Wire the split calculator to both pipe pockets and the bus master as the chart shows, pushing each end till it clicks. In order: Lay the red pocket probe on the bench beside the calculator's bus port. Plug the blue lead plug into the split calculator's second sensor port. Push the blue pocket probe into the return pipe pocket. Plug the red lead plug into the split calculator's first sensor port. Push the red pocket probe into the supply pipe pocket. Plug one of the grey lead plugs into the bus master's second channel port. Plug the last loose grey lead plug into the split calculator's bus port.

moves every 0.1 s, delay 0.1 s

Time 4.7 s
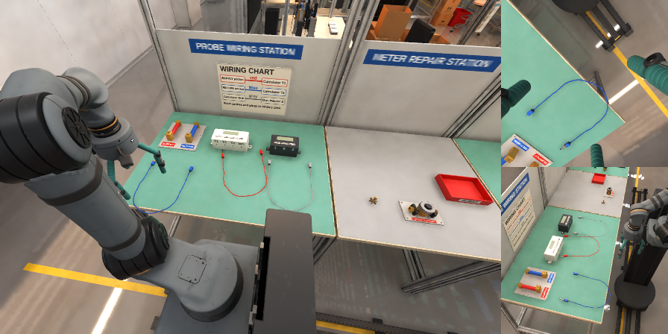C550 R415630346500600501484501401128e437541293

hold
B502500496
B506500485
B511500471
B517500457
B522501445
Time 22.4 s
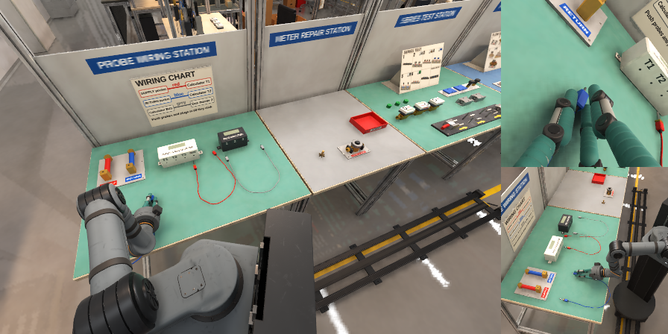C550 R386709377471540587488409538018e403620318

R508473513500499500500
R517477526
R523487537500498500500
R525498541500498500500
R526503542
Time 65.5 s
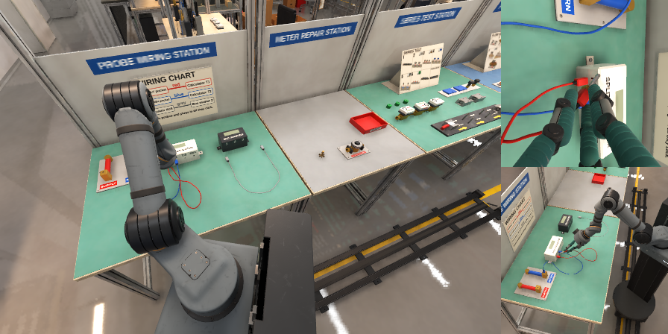C550 R399680409462576553420444523018e431567353

R475496492509475492500
R475497491510475492500
R474497491510475492500
R476497492511476493500
R477497492512476493500
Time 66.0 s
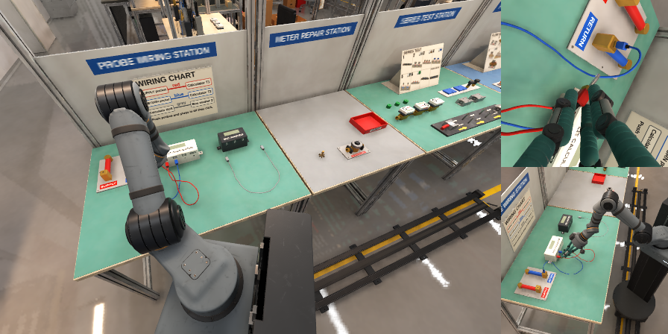C550 R385678405451575544413458474018e428567352

R477497492512476492500
R477497492513476492500
R478498493514477493500
R478498493514477493500
R479497493514477493500
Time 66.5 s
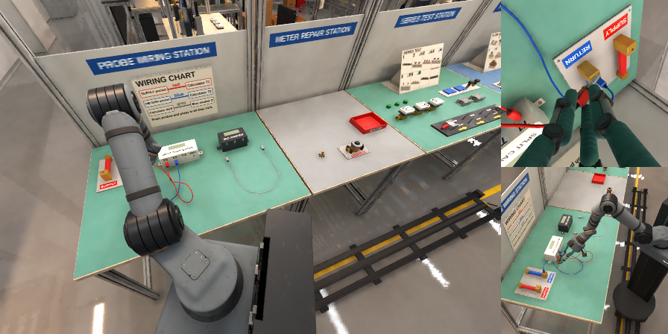C550 R373677401443573538430482430018e423568351

R480498493515477493500
R480498494516478493500
R480498494516478493500
R480498494516479493500
R480498495516479493500
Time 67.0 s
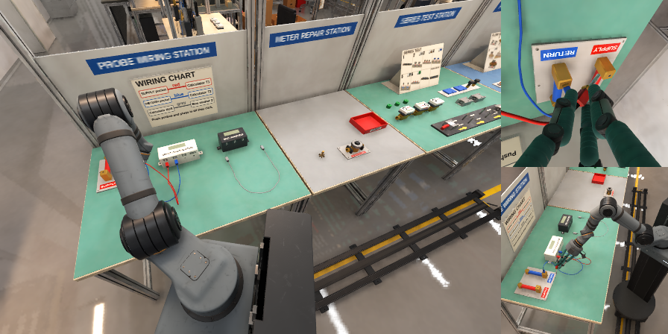C550 R361675398438571533466514407018e418570349

R480498496517479493500
R480498497517479493500
R480498499518479493500
R481499500518479492500
R481499501518480492500
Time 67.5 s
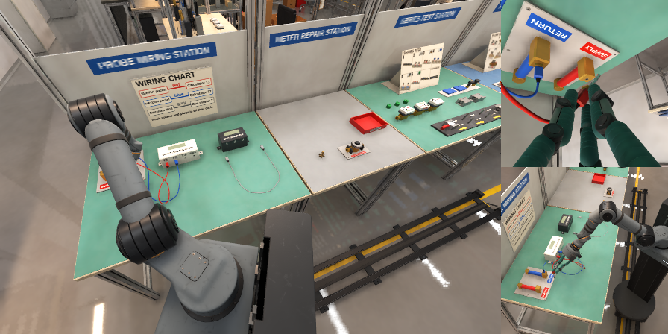C550 R350675396436570531507545411018e413572346

R480499504518480493500
R479499506518480493500
R478499509518480493500
R475499512518481493500
R471500517517482493500
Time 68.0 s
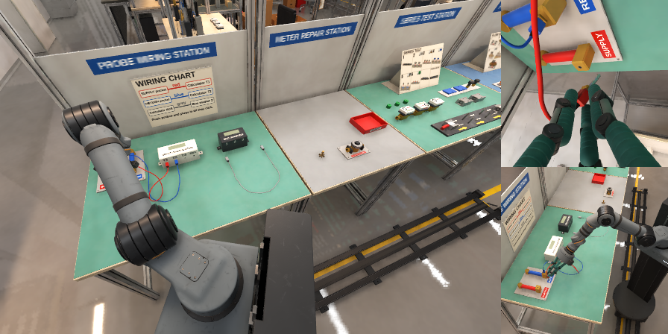C550 R339674398434570529545567441018e408577346

R468502520516484494500
R471506519511489496500
R477509515505495499500
R487506509502499501500
R496501503501500501500
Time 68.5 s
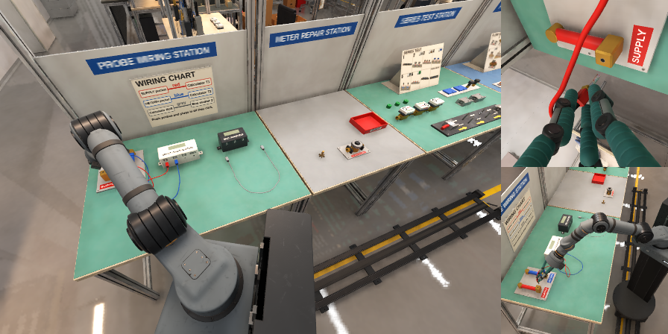C550 R325677407435570528564571471018e403588351

hold
hold
hold
hold
hold
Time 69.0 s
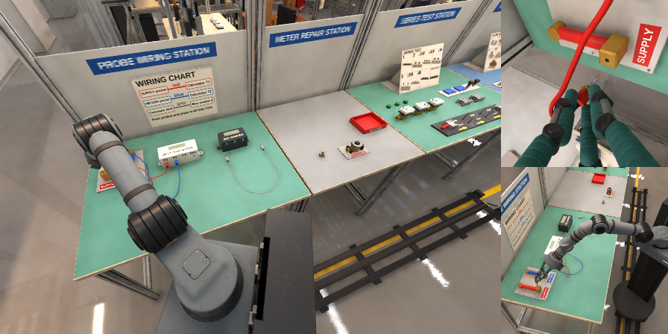C550 R324677408434569529563572472018e402589351

R500500500
hold
hold
R500505500
R500511501
R500514502499500500500
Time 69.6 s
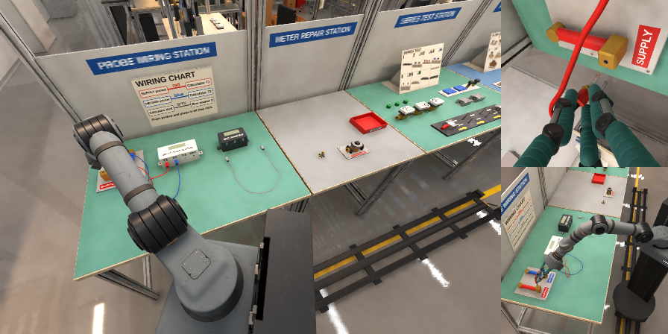C550 R324679408434569529563572471018e402590352

R500515502
R500512501
R499508500
R499505500
R500506500
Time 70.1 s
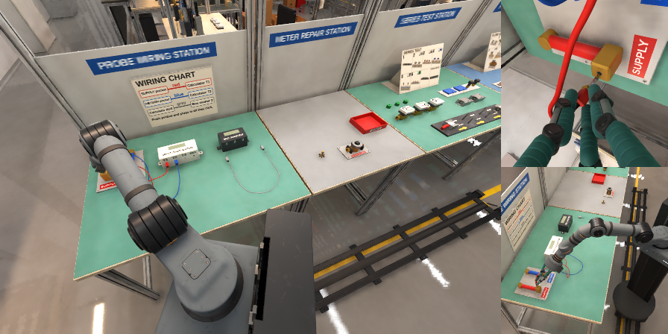C550 R323685409434570528563572471018e401596353

R501508500
R500509500
R500507499
hold
hold
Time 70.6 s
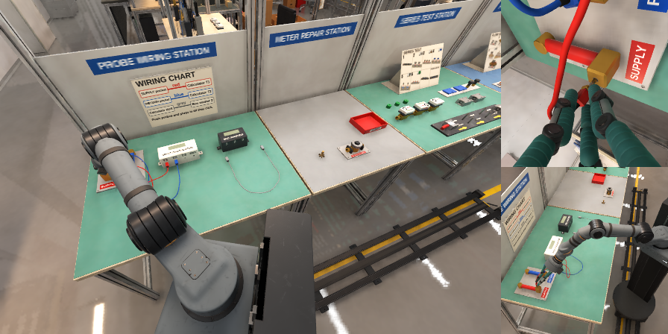C550 R323688409434569529563572471018e401599353

hold
R500507499
R500511499
R500514500
R500514500
R501517499
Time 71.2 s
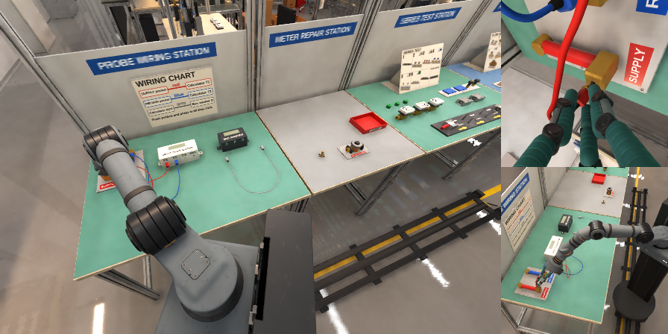C550 R323690409433569529563573472018e400601354

R501520499
hold
R499502501500500500514
hold
hold
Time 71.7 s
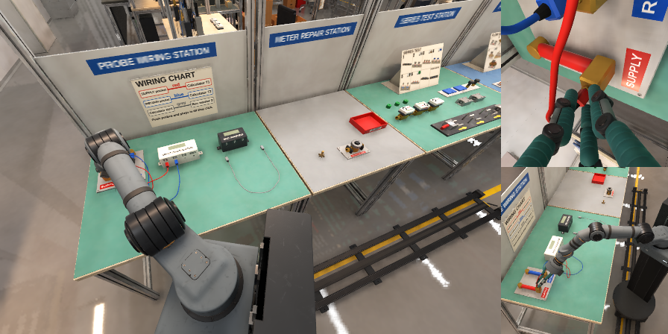C550 R323693409433568529562573472019e400603354

R499503501500500499495
hold
hold
hold
R499501501
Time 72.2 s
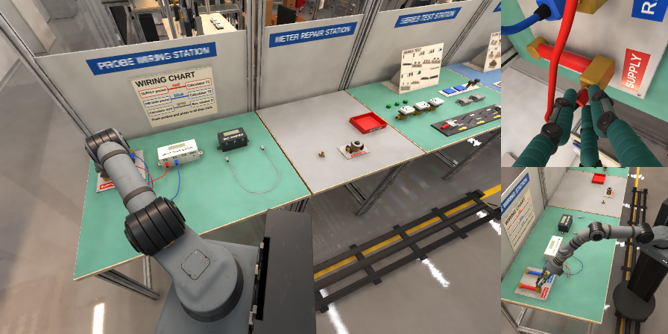C550 R323693409433569528563573472019e400603354

hold
R499501501500500500489
R499499501
R499497501
hold
hold
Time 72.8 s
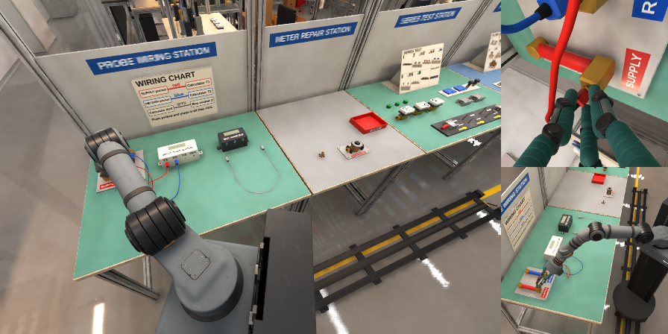C550 R323693409434569528563572472018e400602353

hold
hold
hold
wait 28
R499497501500500501515
R499497501500500501505
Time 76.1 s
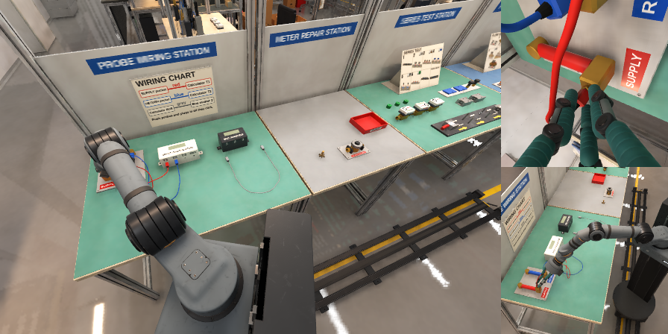C550 R323693409434569528563572472018e401602353

R501499500500500501514
R511502495
R523501490
R535496482500501500500
R541492473500502500514
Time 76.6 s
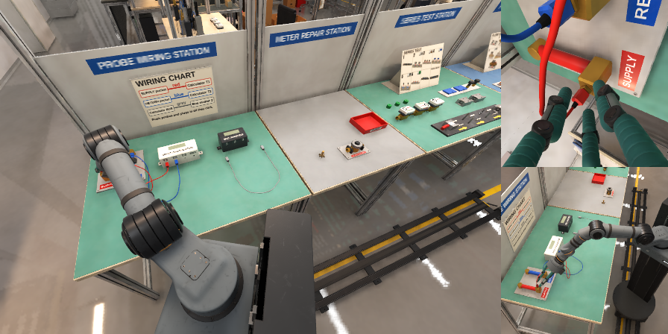C550 R328692407433569528562573472035e402599353

R537486465499504501500
R531482461498507501500
R534483469496510502500
R543488482495512503500
R549496499494515505500
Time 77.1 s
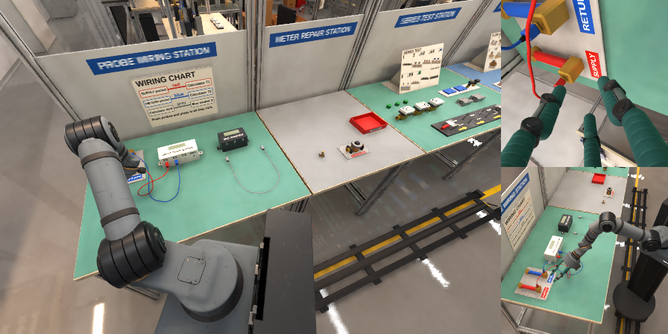C550 R347684391434567535556574464049e408582341

R549501511493518507500e526499503
R547504515493520509500
R545504515493520509500
R544504515492520510500
R545503517492520511500
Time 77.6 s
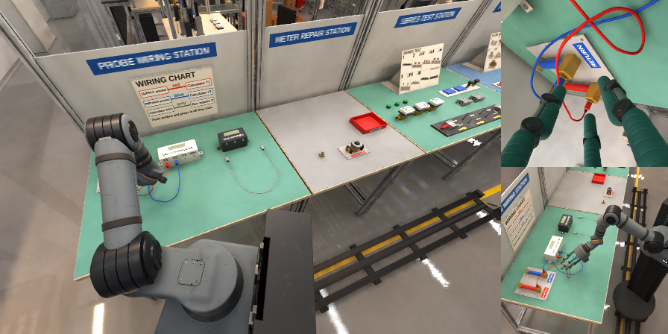C550 R373684394439563548530575441049e422581342

R544503516492520512500
R543503515492519513500
R542503516492519514500
R543503517492519514500
R543503516491518515500
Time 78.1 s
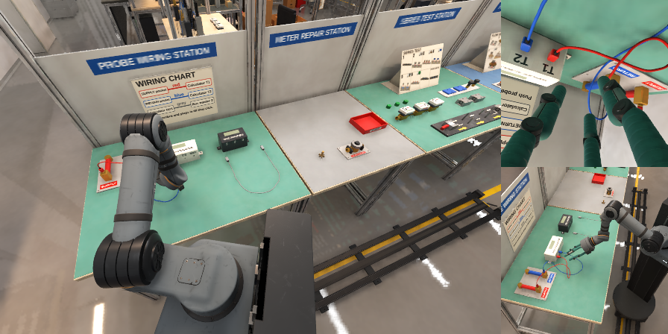C550 R397685403445557561487567427049e437585348

R542502516491518515500
R541502516492517516500
R541501515492517517500
R541501516491517517500
R541502516491516517500
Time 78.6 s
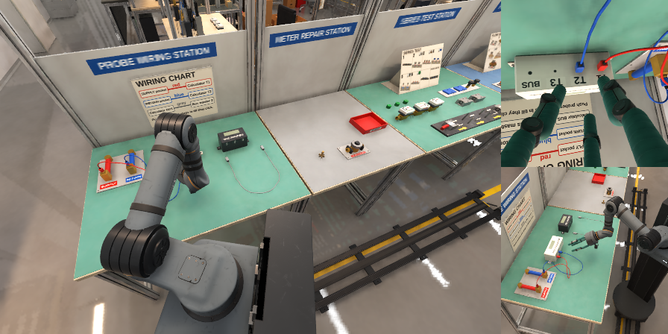C550 R420686411451552570446545429049e454589354

R540502516492515518500
R540501516492516519500
R540501516491516519500
R539501515491515519500
R539501515491514519500
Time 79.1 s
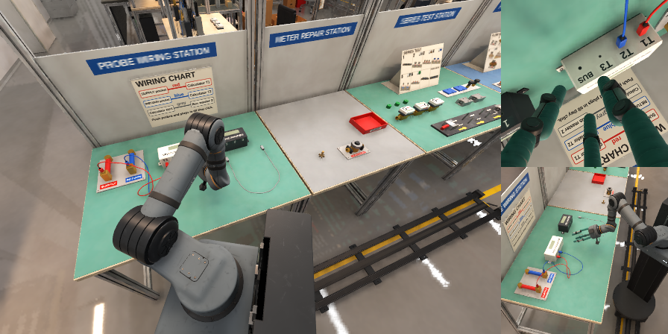C550 R441687419456547576417510445049e472593359

R540500516491514520500
R540501515491514520500
R539501515491514520500
R538501515491513520500
R539500515491513521500
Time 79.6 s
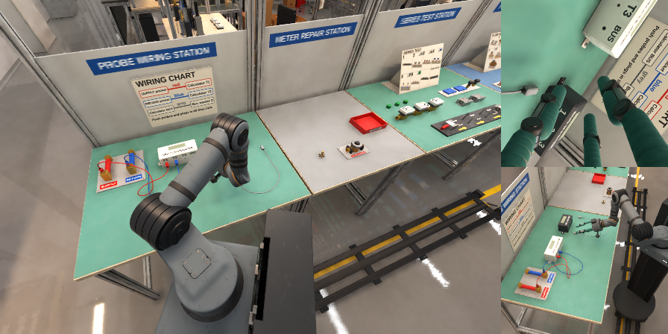C550 R463687427459544580410469470049e488596362

R539500515491513521500
R538501514491513521500
R538501514491513521500
R538501515491512521500
R539501515490512522500
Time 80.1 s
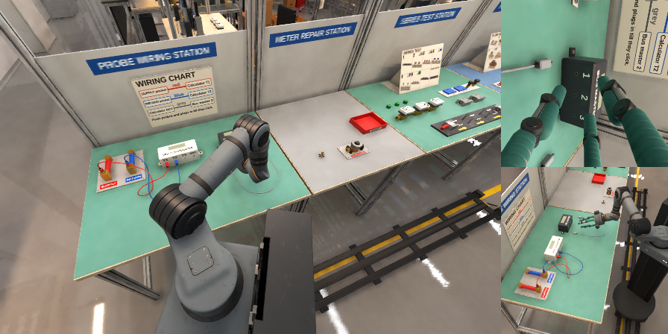C550 R484688435461542582426433499049e503599364

R540501515490512522500
R541501515491512520500
R543502515491511519500
R546503517492510518500
R548504518493509516500
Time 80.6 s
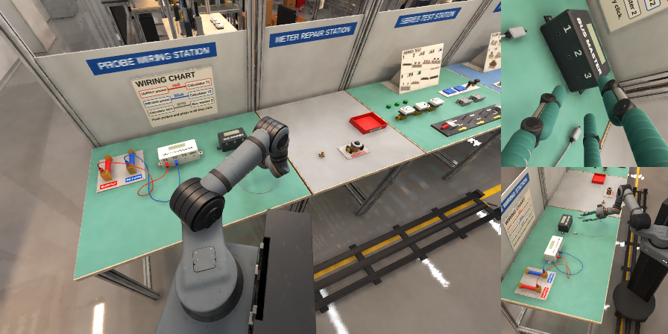C550 R505689443462541583459412525049e518604366

R544513518494507513500
R537524518496505510500
R522531514498503506500
R507532509499502502500
R498521505
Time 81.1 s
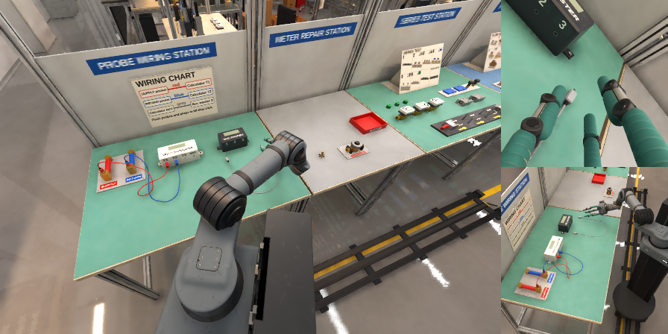C550 R526698452461540583483409537049e531619366

R497508502
hold
R500501500
hold
R498502504
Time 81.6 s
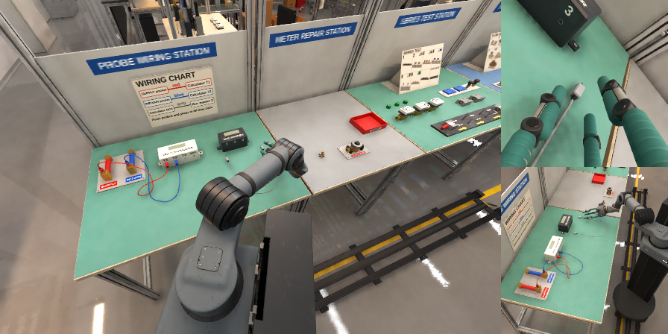C550 R526704453462541583484409537049e531625367

R496504508500500500491
R494508512
R493511515500500500483
R494512514
R496511510500501500492
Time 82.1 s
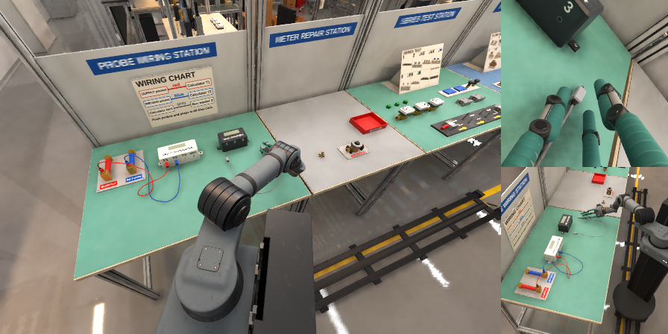C550 R524707458462541583484409537033e529631368

R498508505
R498505503500500499482
R499504502
R498504501500500500500
R499503500
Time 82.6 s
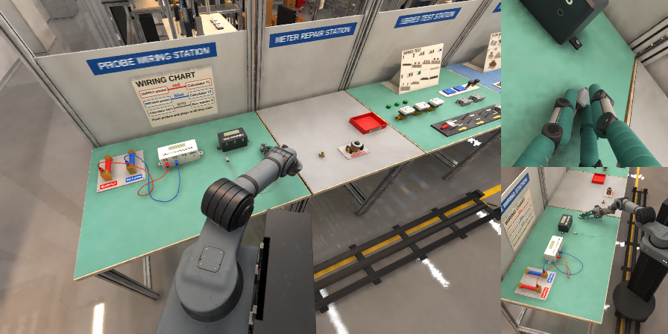C550 R523710461462541583483409537019e527636369

hold
hold
hold
hold
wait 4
R498490500
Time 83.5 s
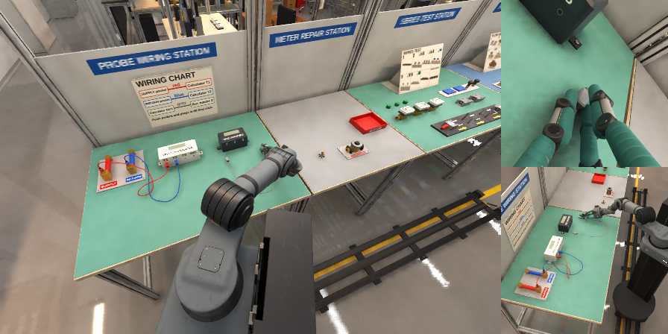C550 R523710461462540583483409537018e527637368

R496478499
R484473494500501500500
R468478486500502500500
R457490483500502500500
R453500482500502500500
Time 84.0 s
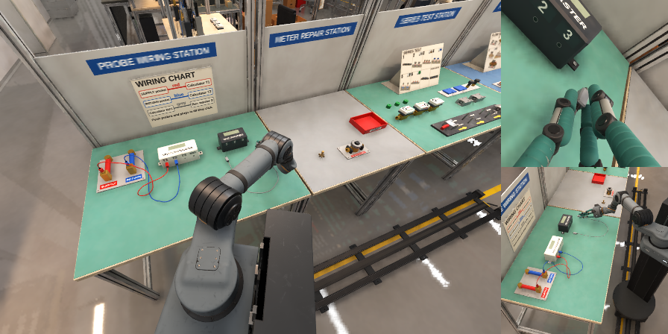C550 R513700457465541584484409538018e522621371

R453505481500502500500e466491501
R454505480500502500500
R460504483500501500500
R470504487
R484503494
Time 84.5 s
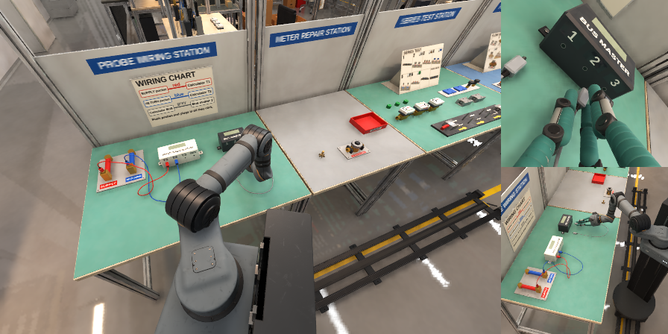C550 R491702448468541585485409538018e507615373

hold
hold
R500500499
hold
hold
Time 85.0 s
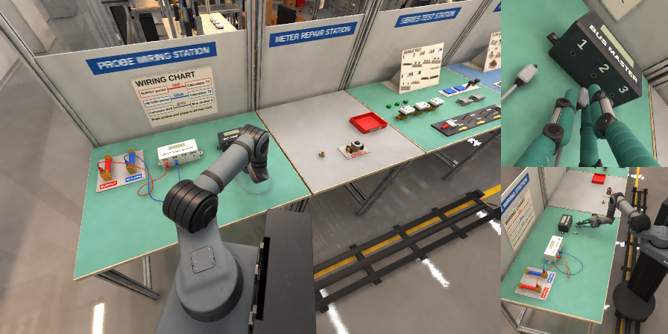C550 R488703447467541585486409538018e503615373

hold
R500500501
R498500506
R495500512500501500500
R494499514
R494499513
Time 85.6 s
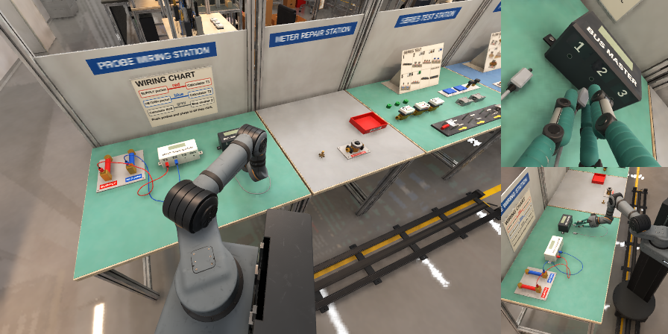C550 R486703450468541585486409538018e502615374

R496499510
R497500506
R499500505
R498500505
R498500506
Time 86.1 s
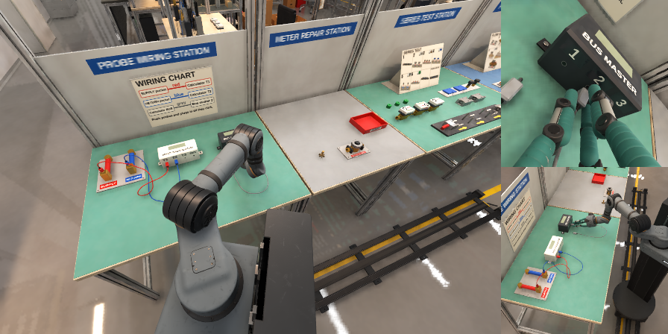C550 R485702454468541585486409539018e499616376

R497500508
R497500509
hold
hold
hold
R499500503
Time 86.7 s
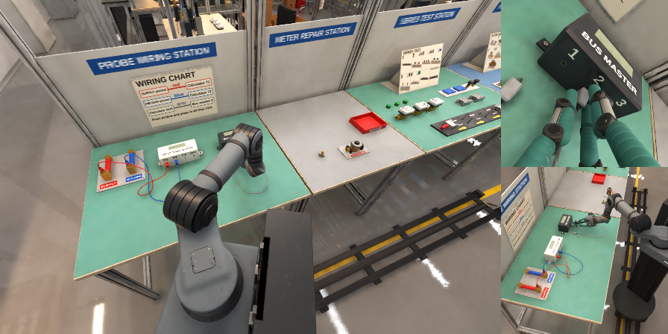C550 R485702455468542585486409540018e498616376

R501500497
R503501491
R505501486
R505499487
R503500490
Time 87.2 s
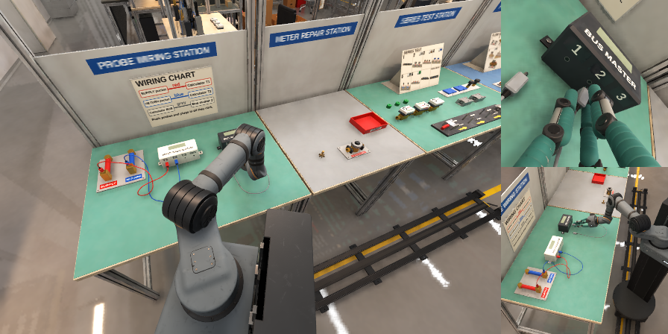C550 R486702451468541586486409538018e500615374

hold
R500500499
hold
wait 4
R499500504
R497500509
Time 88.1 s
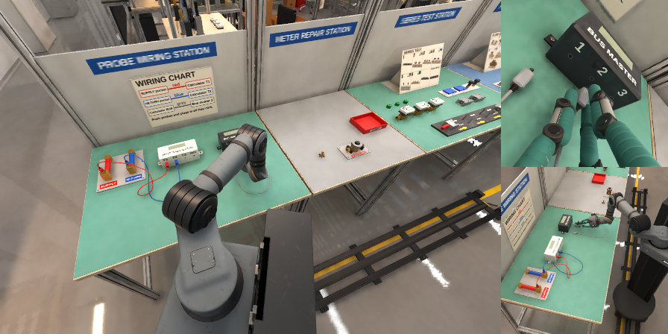C550 R487702449468541586486409538018e502615373

R496500510
R497500509
R497500507
R498500505
R499500505
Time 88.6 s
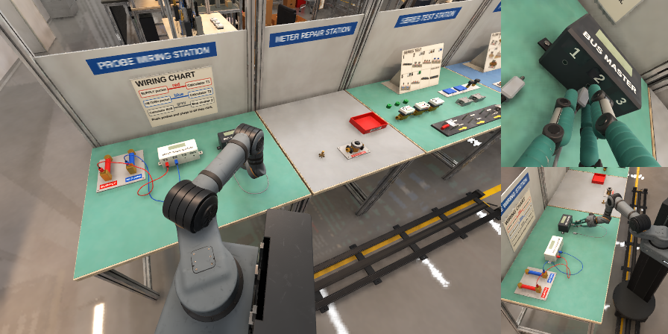C550 R485702454468541585486409538018e499616375

R499500505
R498500505
R497500506
R498500506500500500500
hold
